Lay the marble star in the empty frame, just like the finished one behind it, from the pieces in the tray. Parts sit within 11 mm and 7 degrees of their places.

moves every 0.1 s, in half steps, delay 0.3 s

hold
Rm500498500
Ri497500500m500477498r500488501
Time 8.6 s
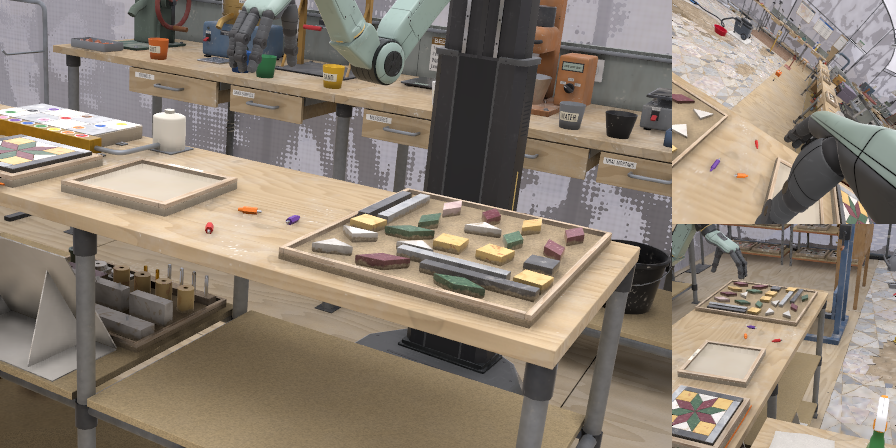C518 R474561686500600500445500417116t519487648i527625649m505626650r484626645e529566756

Ri495500500m501448482r500451492
Ri493500499m502436455r502430465
Rm502454450r503441438
Rm502481465r504473445
hold
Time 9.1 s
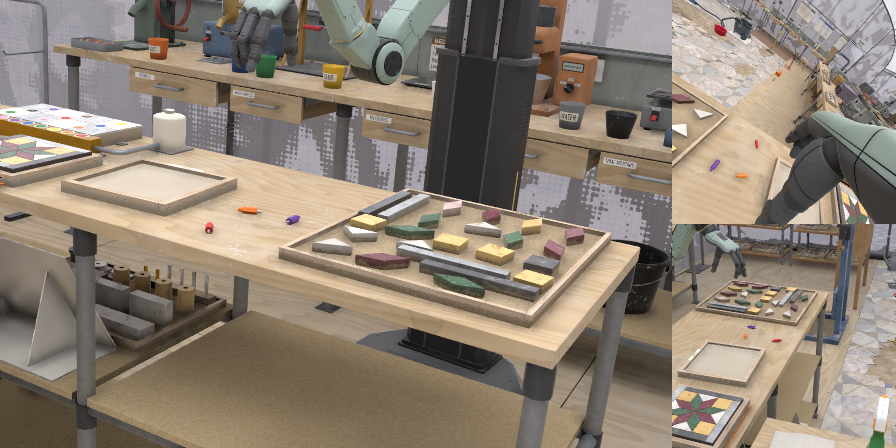C518 R474561686500600500445500417099t519487648i523624649m506585639r483591643e529566756

Rm500498492r500500491
Rm500499494
Rm500500496 B505500495
B516500483
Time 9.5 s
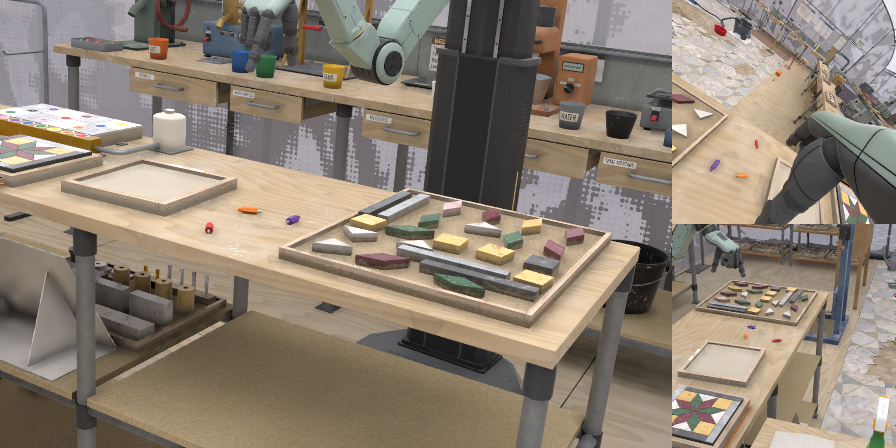C518 R474561686500600500445500417081t520487647i520621650m508553595r487548581e529566756

B529499468
R491506496 B538499458
B541498457
B536499462
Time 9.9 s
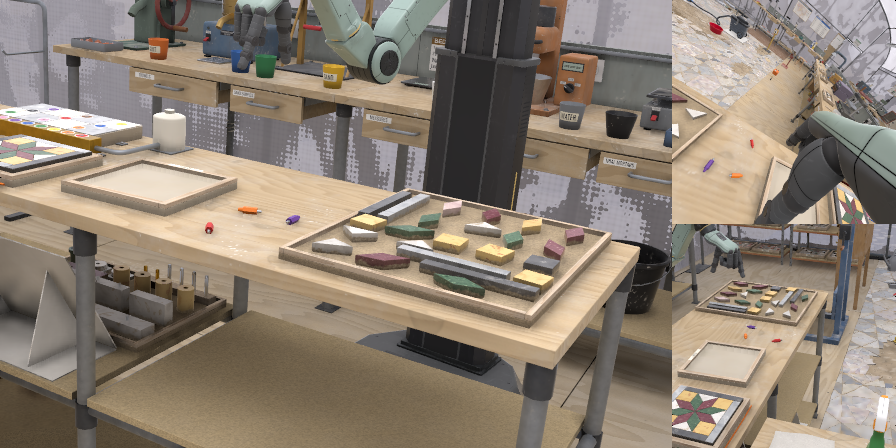C518 R470560687499600500443499418081t520487647i520621650m508552590r487548580e526566755

B524499475
R508494504 B509500490
R512492503
R510494503
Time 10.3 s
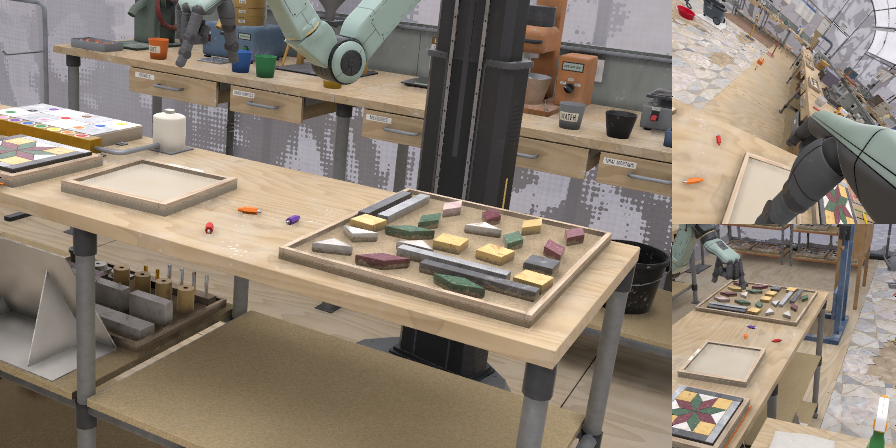C518 R440562689501600500432501426081t520487647i520621650m508553590r487548580e508566750

hold
hold
hold
hold
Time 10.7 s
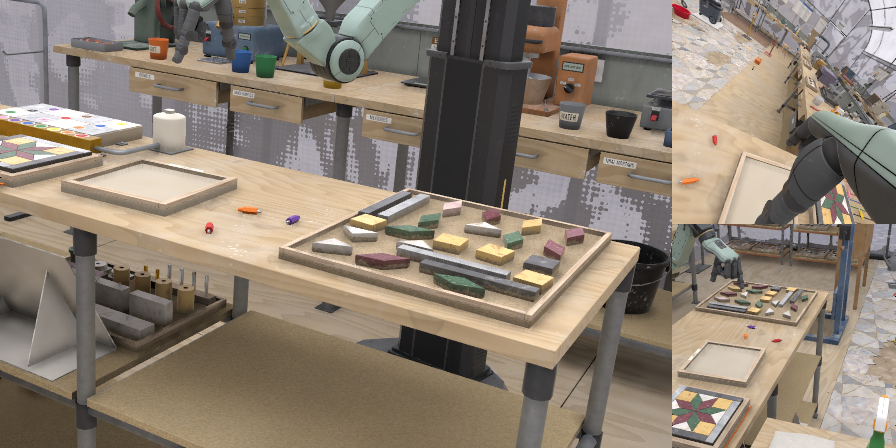C518 R440561691500600500432500427081t520487647i520621650m508553590r487548580e506566749

hold
hold
hold
R499504498
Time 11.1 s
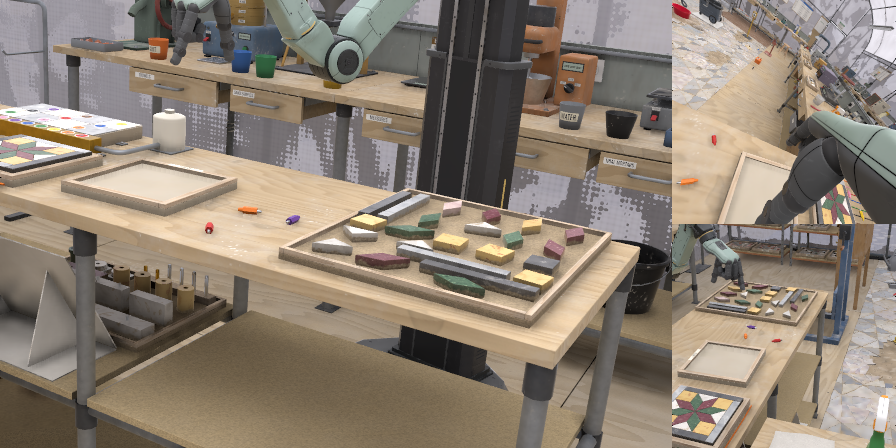C518 R440561690500600500432500427081t520487647i520621650m508553590r487548580e506566749

R500512500e500512500
R501526502e500528500
R501542502e501540502
R499548498e504544502
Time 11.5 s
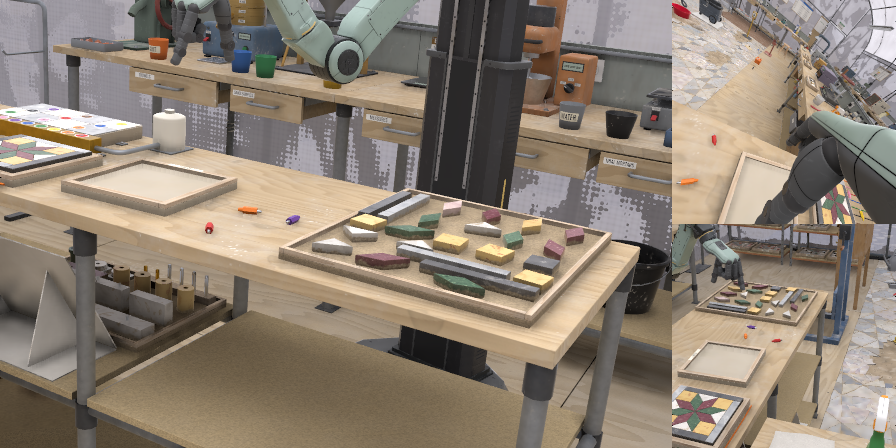C518 R439562690500600500432500427081t520487647i520621650m508553590r487548580e506566750

R499546498e501542502
R500536500e499538498
R501518502e495526497
hold
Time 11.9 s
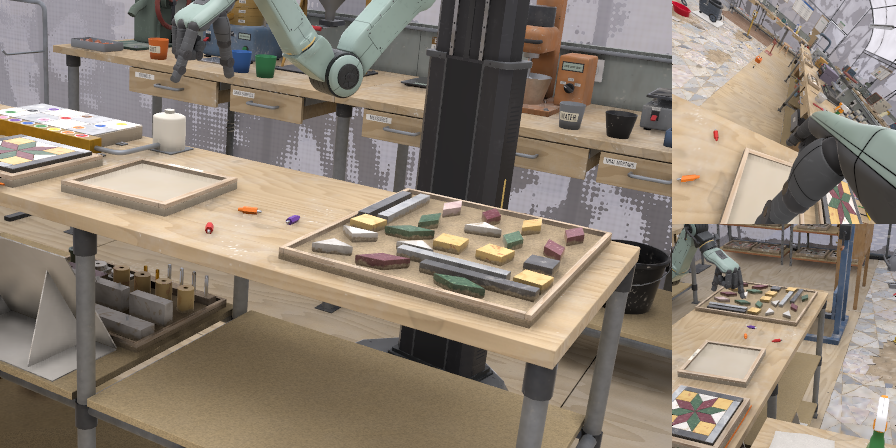C518 R439571690500600500432500427081t520487647i520621650m508553590r487548580e506574750

hold
hold
hold
R503502498i500501500
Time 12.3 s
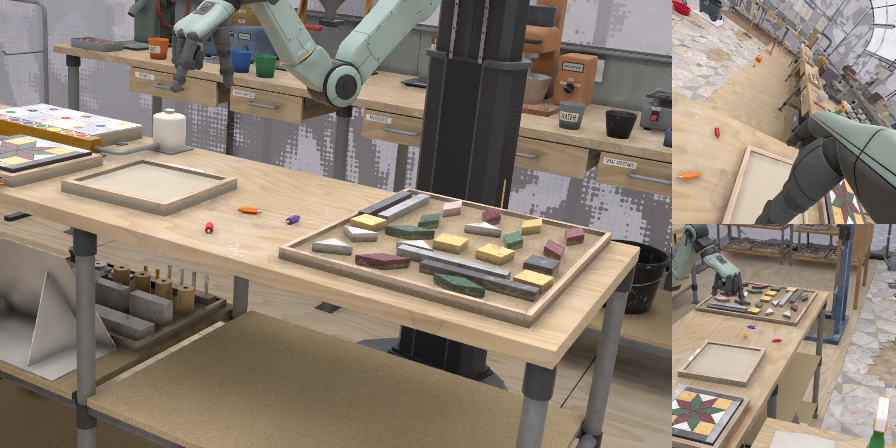C518 R440574690500600500432500427081t520487647i520621650m508553590r487548580e506579749

R519508485t500503501i500497500
R536512472499498498500t500507501i500494500
R557518456499496498500t500510501i500491500
R573524441497496500500t500511500i500490500
R584528432496496498500t500510500i500490500
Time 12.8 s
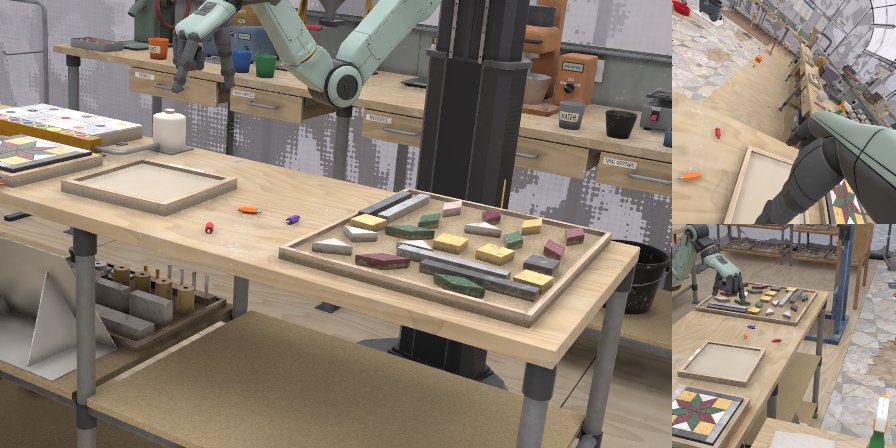C518 R441575689500600500432500427080t520487648i520620650m508553590r487548580e507580749

R590530430498496497500t500510500i500490500
R591530429498496497500t500510500i500490500
R593530427496494498500t500511500i500489500
R591530429496494498500t500511500i500489500
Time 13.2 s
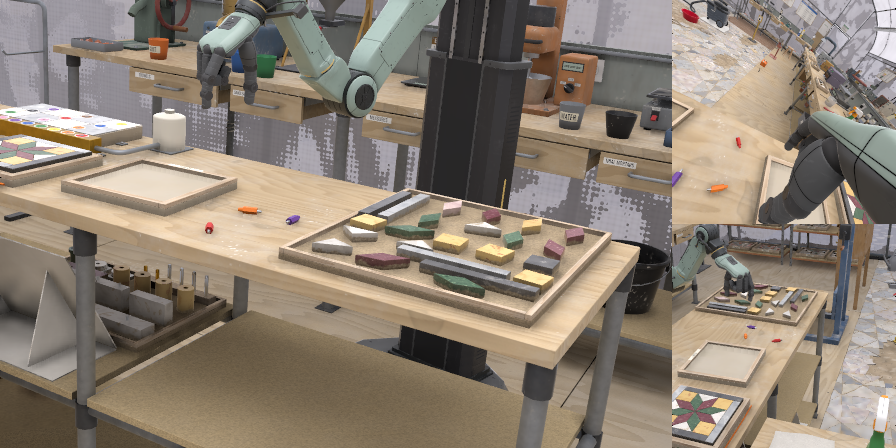C518 R456580677501600498434499425060t520501649i520607650m508553590r487548580e516584745

R590530427498494497500t500510500i500489500
R590530427498496497500t500510500i500489500
R593530427496496498500t500510500i500494500
R593530427496494498500t500510500i500495500
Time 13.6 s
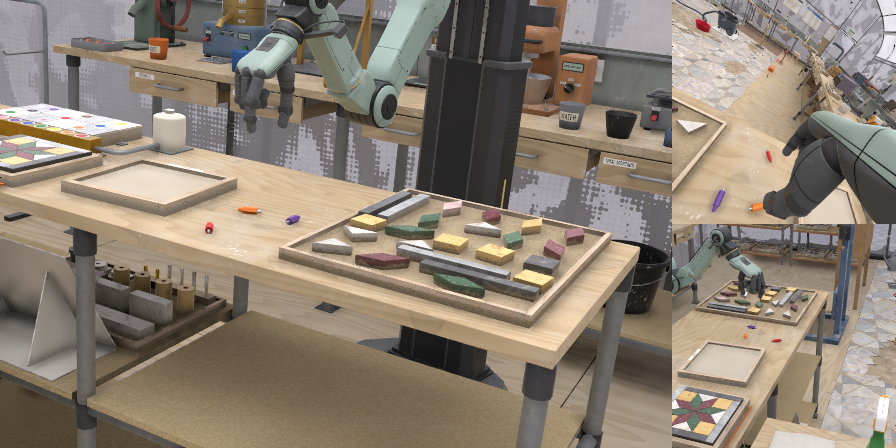C518 R477587661503600496437499423040t520514649i520594650m508553590r487548580e528588741

R591530429496494498500t500499500i500498500
R590530427495496497500t500506499i501489498m500500498r500500499
R590530427496496495500t500501500i500498500m500500499r499500500
R591530429498494497500t500505500m500500501r500500501
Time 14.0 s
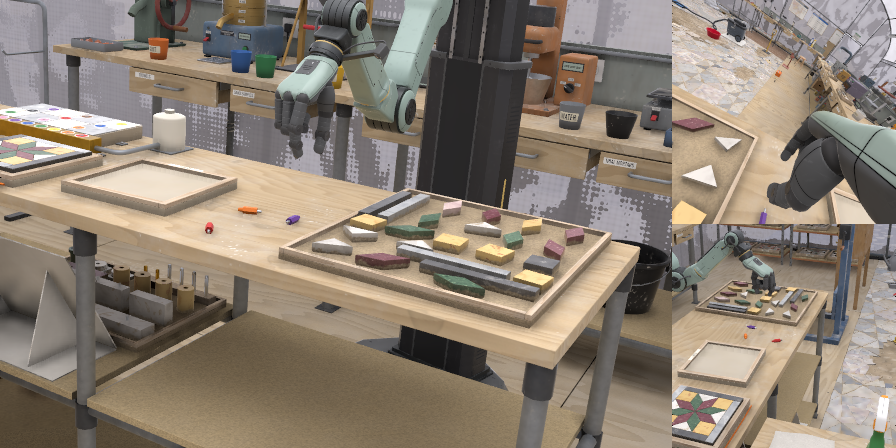C518 R495593646504600495439498421025t520525649i520585650m508552590r487548580e539589736

R591528429496494498500t500503500i500499500m500500501r500500501
R593530427496496498500t501514497i502486497m500500498r500501497
R590528427495496497500t500501500i500501500m500500501r500500499
R590528427495496497500i499505501m500500501
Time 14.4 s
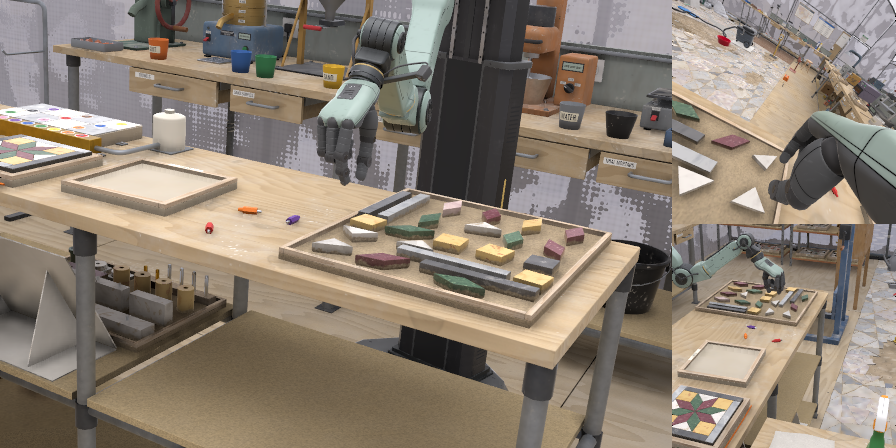C518 R515600630507600493442499419018t520529649i521579650m508552588r486548579e548587731

R589530428496496498500r500500502
R589530428496494498500r500500501
R587528430495494497500
R579524436
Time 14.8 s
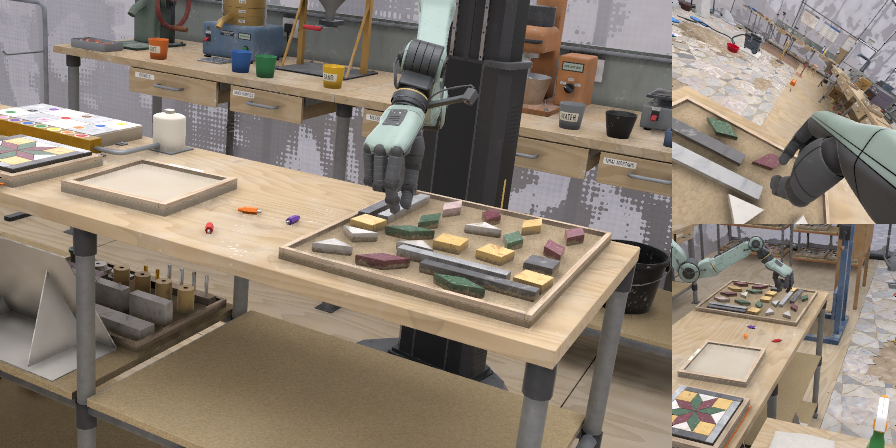C518 R539607612509599491445498416012t520534648i521578650m508552590r486548579e556583724

R570522443496498498500
R557518453496498498500
R546514462496498498500
R535510470496498498500
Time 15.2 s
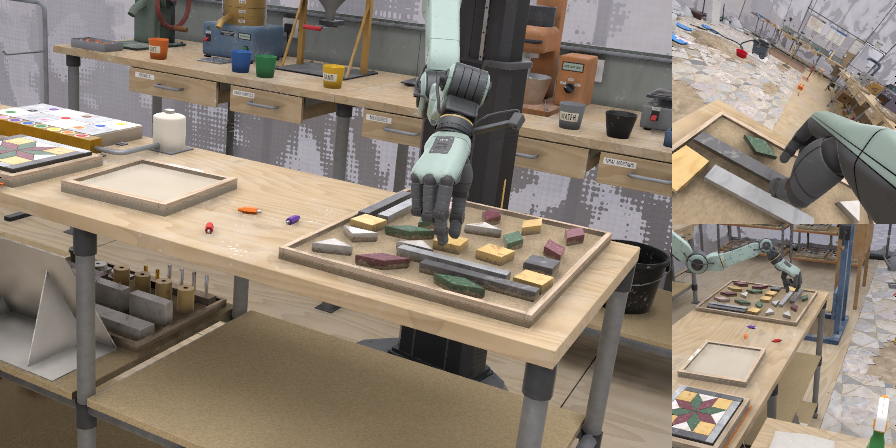C518 R558614596511599490448497414016t520531649i520580650m508552590r486548580e564575715

R521506478
R511504489
hold
hold
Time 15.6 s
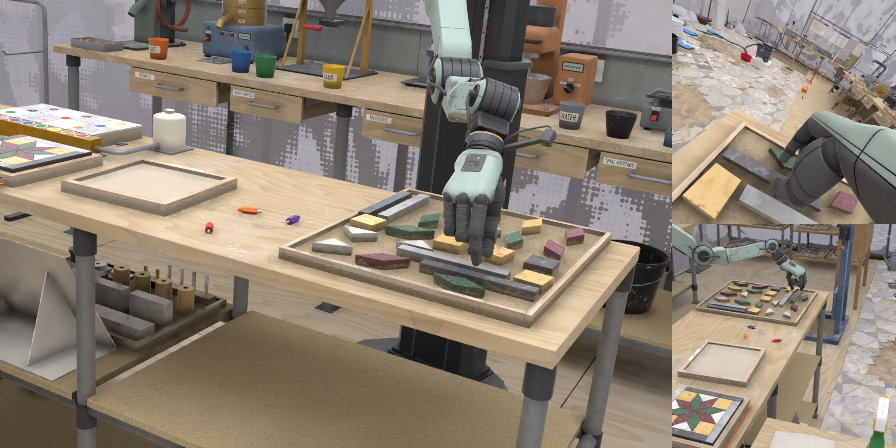C518 R570617587513599489450496414016t520531649i520580650m508552590r486548580e569567708

hold
hold
R500504500496498501500
R500508500491498505500
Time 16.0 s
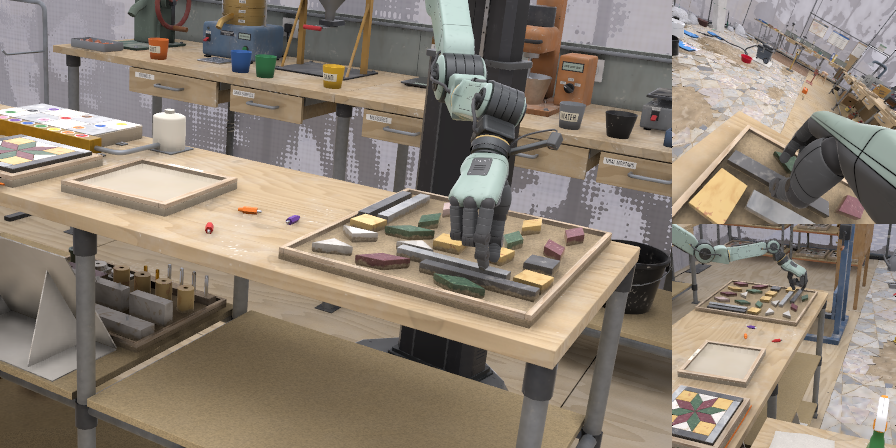C518 R571618586513598488450496414016t520531649i520580650m508552590r486548580e569565707

R500510503486500508500
R500508503485500509500
R501510504485500507500
R500510503485500507500
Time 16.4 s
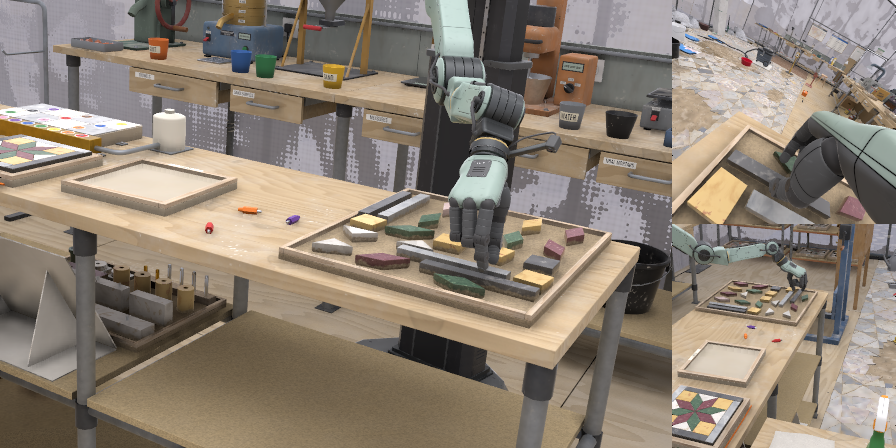C518 R571619586511598485451492413016t520531649i520580650m508552590r486548580e569568709

R500510503486500508500
R500510503489500506500
R501510502492500503500
R500510500
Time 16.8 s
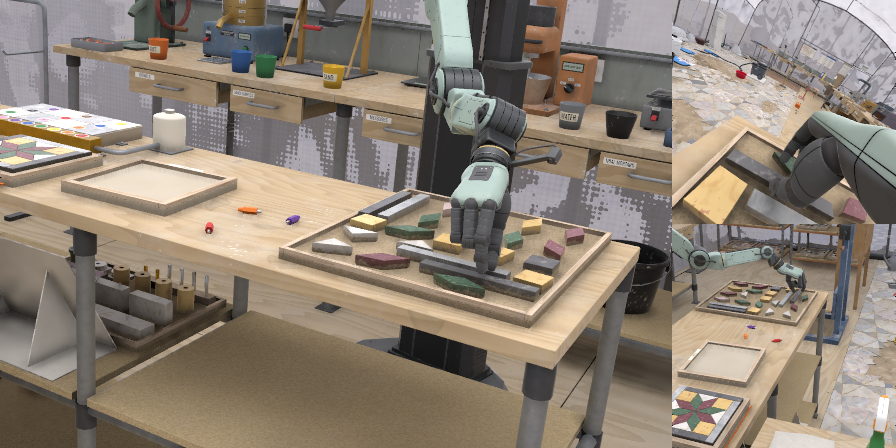C518 R571621586506596474452479415016t520531649i520580650m508552590r486548580e571574714

R500512500498500501500
R499508498
hold
R497502500
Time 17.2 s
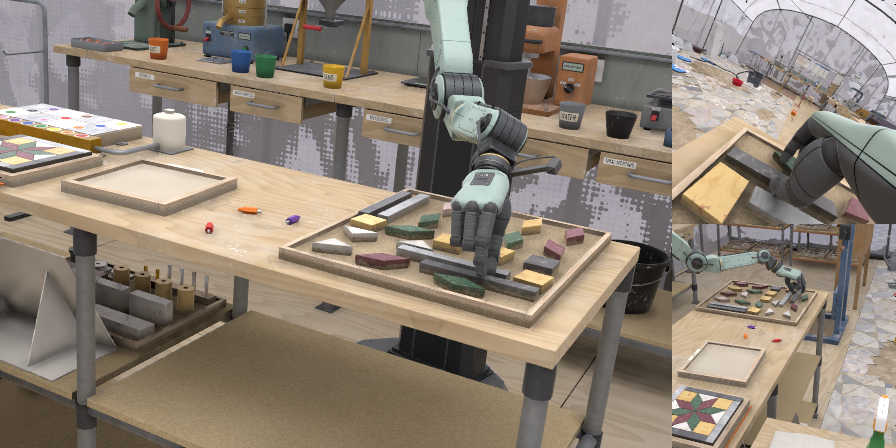C518 R571623586502595468452473416016t520531649i520580650m508552590r486548580e571577717

R497498500503500498500
R499494498508500497500
R499492498512500493500
R498492497517500489500
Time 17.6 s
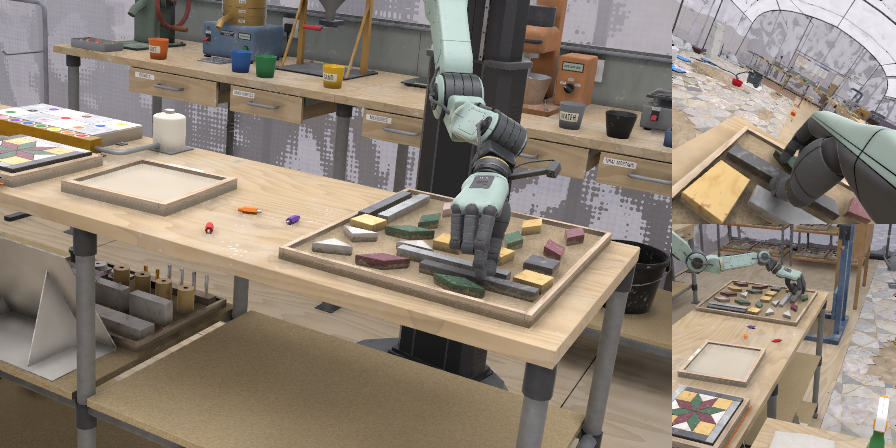C518 R571624586502595468453472416015t520532649i520580650m508552590r486548580e571577717

R496496495520500490500
R496496495518500491500
R498496497514500492500
R499496498509500495500
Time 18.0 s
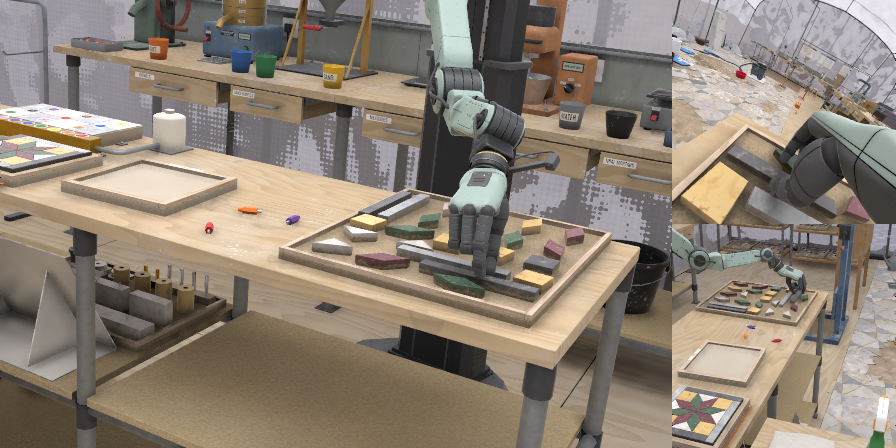C518 R570623586507597476451483414016t520532649i520580650m508552590r486548580e570573713

R499498498505500496500
R499498498503500498500
hold
R500500500
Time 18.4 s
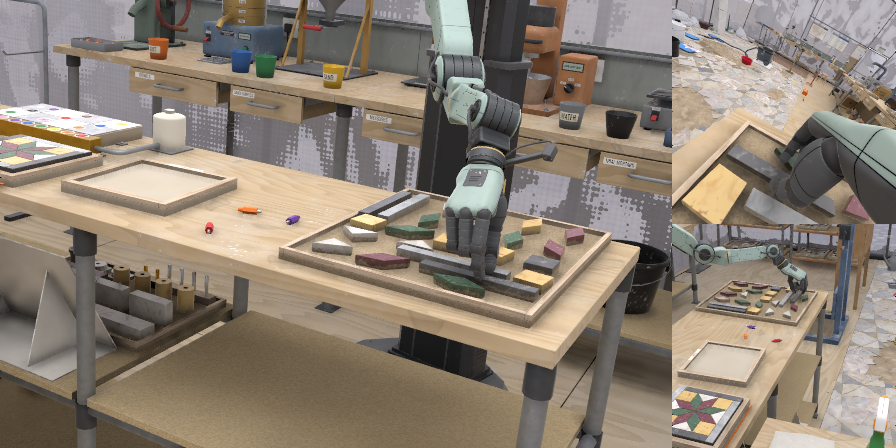C518 R570623585513598487451495413016t520532649i520580650m508552590r486548580e569566707

hold
hold
R502510503
R504518505498502501500
R502520503
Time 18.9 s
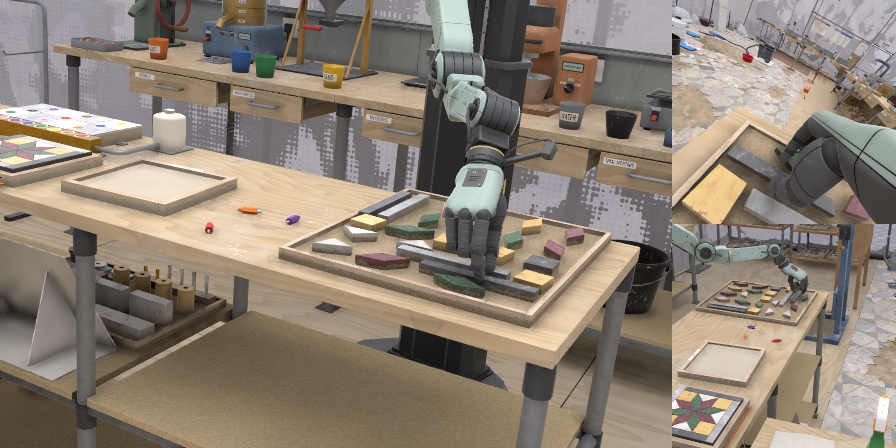C518 R570622585514598489451497413016t520532649i520580650m508552590r486548580e568564706

R503514500
R500508500
R500504500t499499500
hold
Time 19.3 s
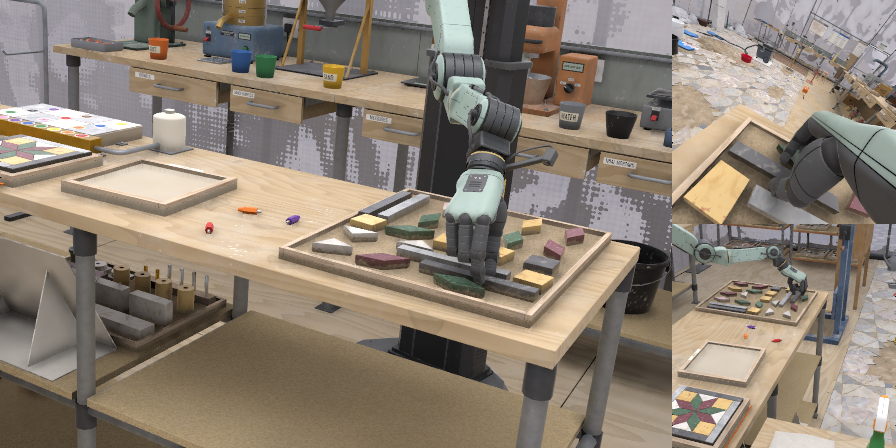C518 R571625586513598488450496414015t520532649i520580650m508552590r486548580e569565707

hold
hold
Rt500503500i500497500
Rt500507500i501493500
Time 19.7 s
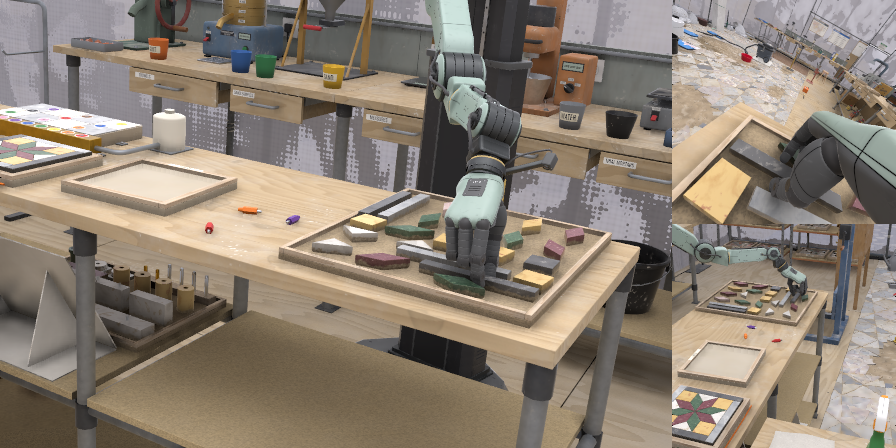C518 R571627585513598488450496414016t519532648i520580650m508552590r486548580e569565707

Rt500510500i501490500
Rt500506500i500495500
Rt501504498i501495498
Rt502516495i503483494m500500497r500500497
Rt503526490i505473489m500499496r500500496
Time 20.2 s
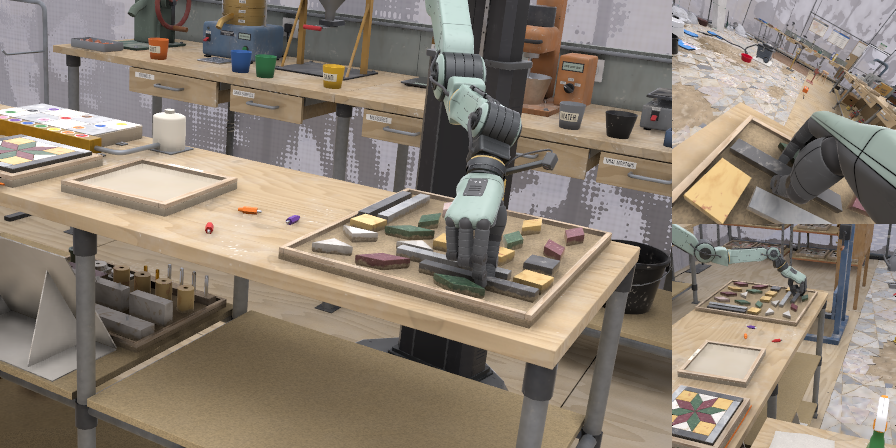C518 R571626585513598488450496414008t519536649i521575651m508552590r486548580e569565707

Rt503530489i505470488
Rt503531488i505470487m500500496r500500497
Rt503530489m500500496r500500497
Rm500500496r500500497
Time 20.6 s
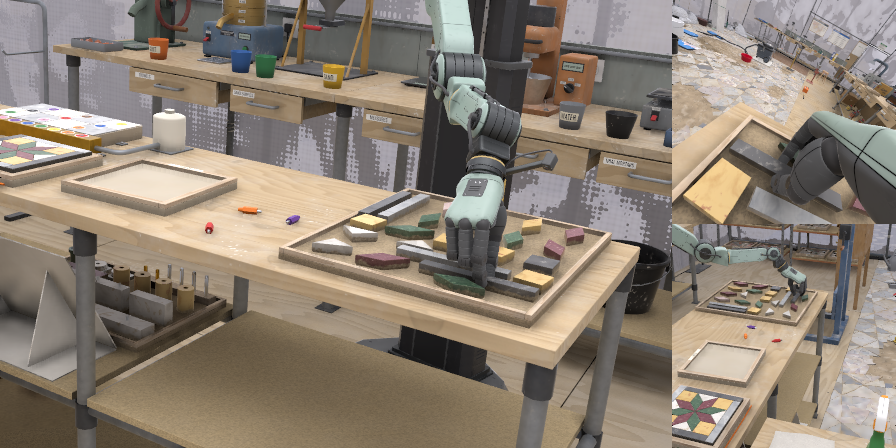C518 R571627585513598488450496414006t520538648i522573650m508552587r486548576e569565707

Rt505530489m500500496r500501497
R498486501m500500496r500501497
R498462501
R486448511500504500500m500501497r500501497
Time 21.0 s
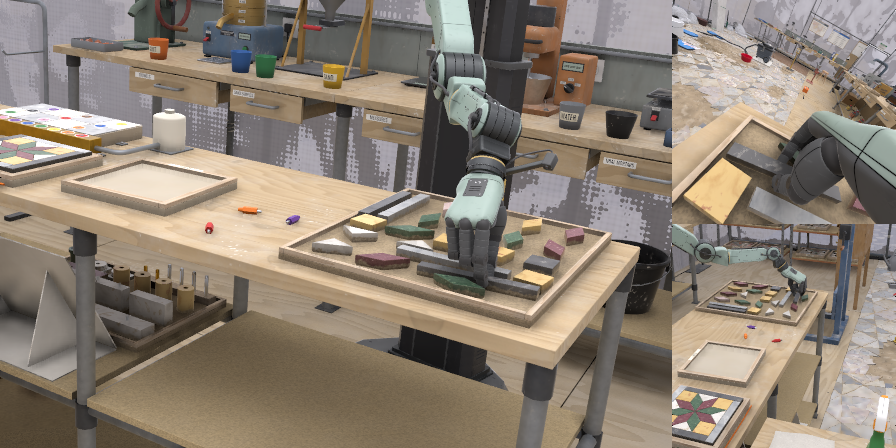C518 R571627585513598488450496414006t518538648i523573650m508552582r486549573e569565707

R461450531500512500500
R437460546500518500500
R416468558502526499500t507530488m500501498r500502498
R402478569502530499500
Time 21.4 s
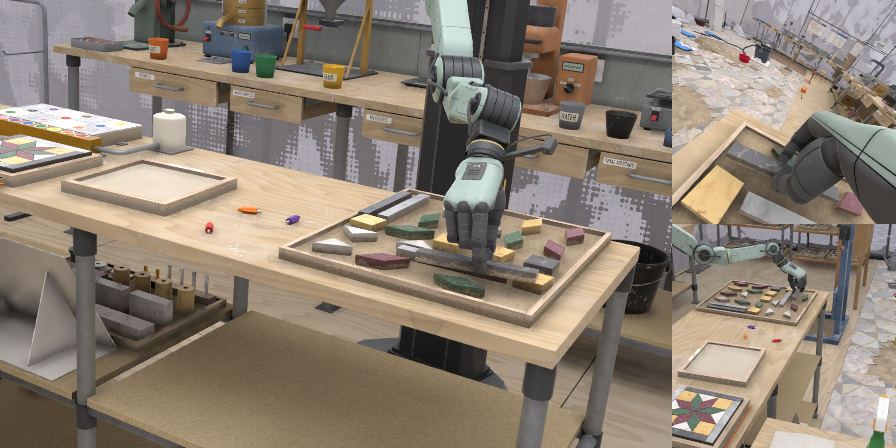C518 R569620586513598487449496414006t518538648i523573650m508552578r486550570e569567708

R395486574501532502500
R395492574501532502500
R395494574503532500500
R394496575503532500500
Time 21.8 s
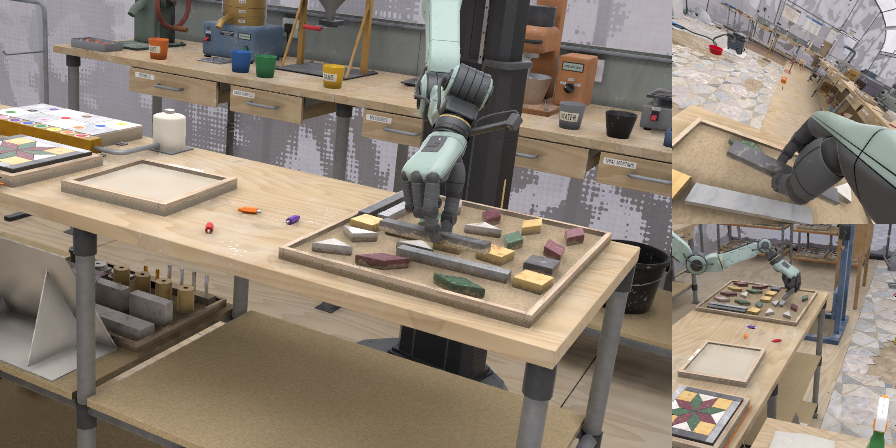C518 R549613601511598485432496427006t519538648i523573650m508554576r486552567e563577717

R394498575501532502500
R395500574501534502500
R395500574501534502500
R394498575501532502500
